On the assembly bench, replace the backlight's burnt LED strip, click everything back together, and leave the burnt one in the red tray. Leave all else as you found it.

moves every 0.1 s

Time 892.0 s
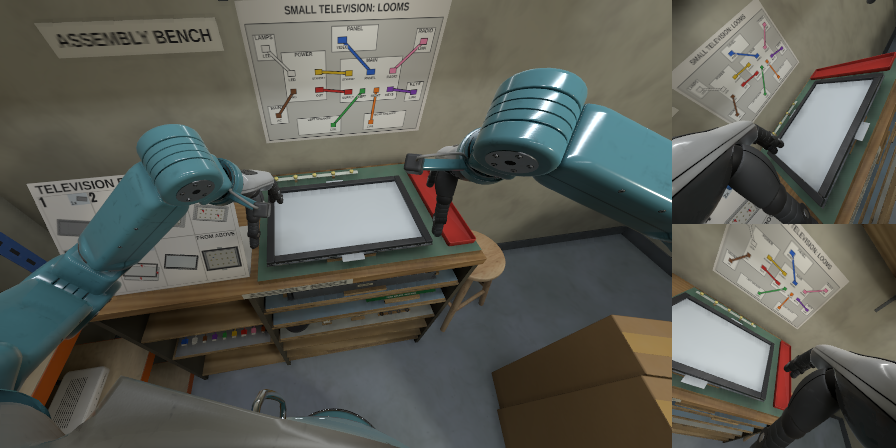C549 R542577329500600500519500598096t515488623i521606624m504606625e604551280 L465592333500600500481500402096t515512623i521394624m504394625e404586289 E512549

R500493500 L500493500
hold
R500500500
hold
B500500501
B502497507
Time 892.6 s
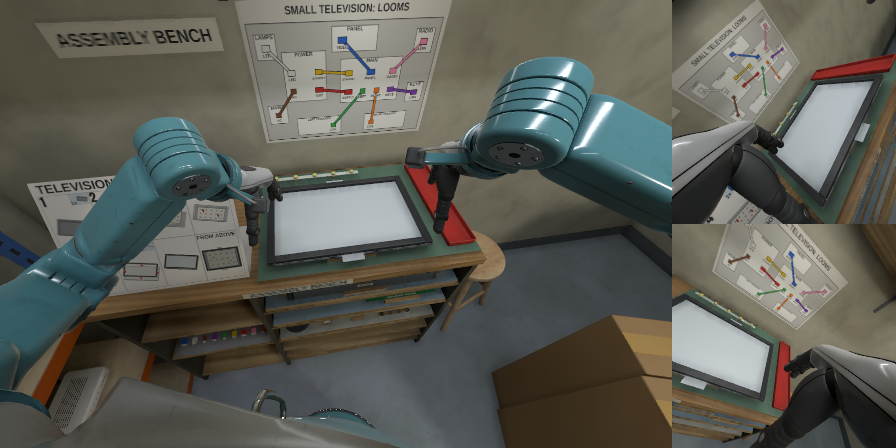C549 R542576329500600500519500598096t515488623i521606624m504606625e604550281 L465591333500600500481500402096t515512623i521394624m504394625e404584290 E512549

B506493517
B509489528
B513486538
B516482548
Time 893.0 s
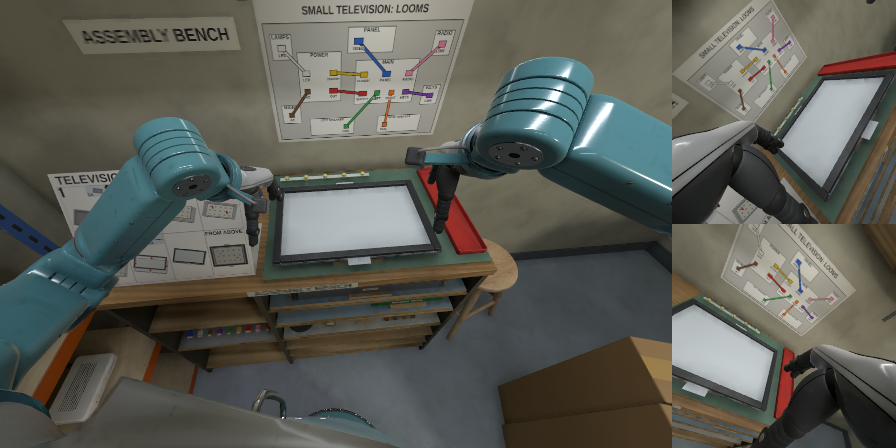C549 R542576329500600500519500598096t515488623i521606624m504606625e604550281 L465591333500600500481500402096t515512623i521394624m504394625e404584290 E512549

B519479557
B522476564
B524474570
B525473574
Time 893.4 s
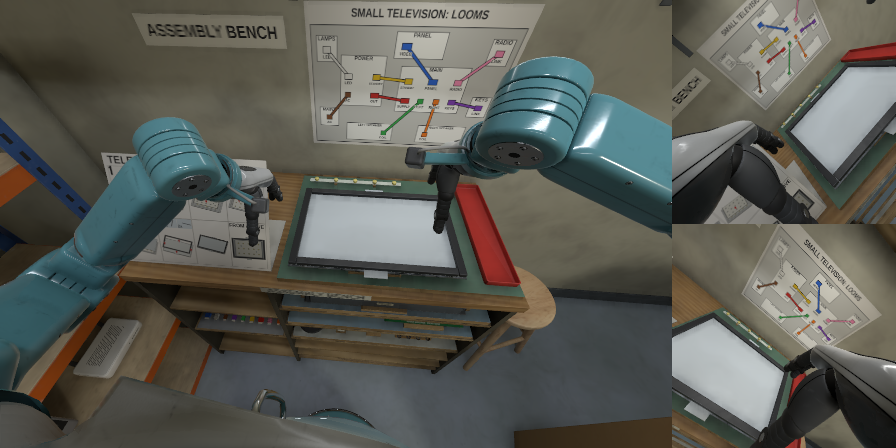C549 R542576330500600500519500598096t515488623i521606624m504606625e604550285 L465591333500600500481500402096t515512623i521394624m504394625e404584288 E512549

B526473576
B526472577
B526473576
B525474573
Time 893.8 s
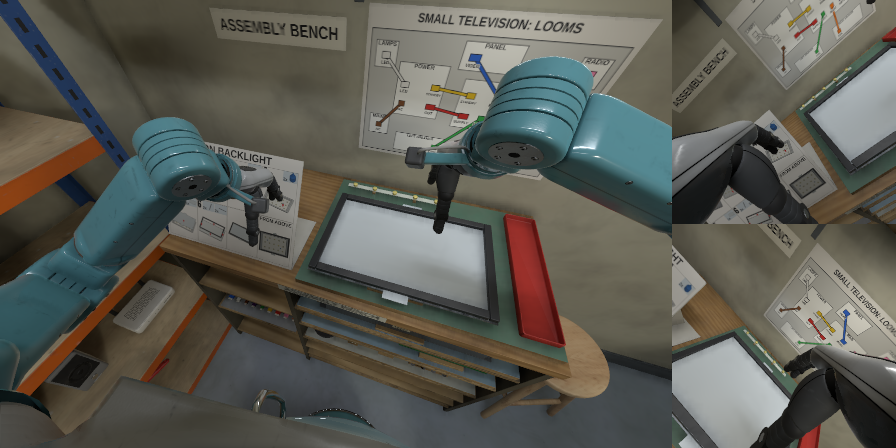C549 R542576329500600500519500598096t515488623i521606624m504606625e604550285 L465591333500600500481500402096t515512623i521394624m504394625e404584288 E512549

B523475568
B521477563
B518479556
B515482547
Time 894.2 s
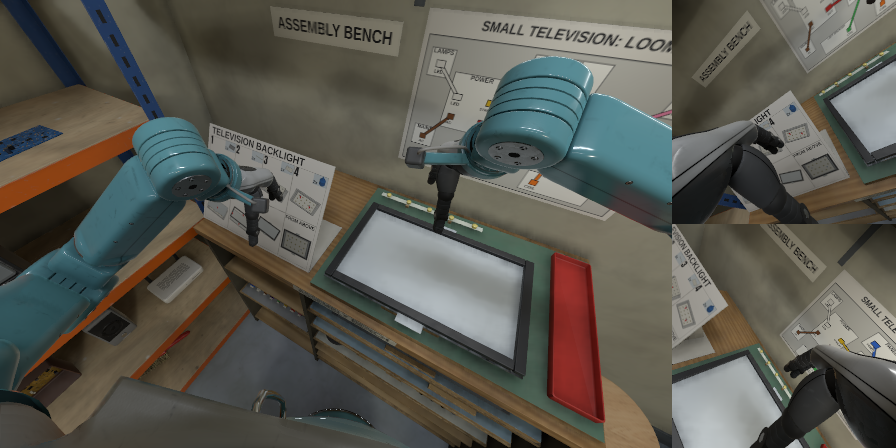C549 R542576329500600500519500598096t515488623i521606624m504606625e603549281 L465591333500600500481500402096t515512623i521394624m504394625e404584290 E512549

B512486537
B509490527
B505494516
hold
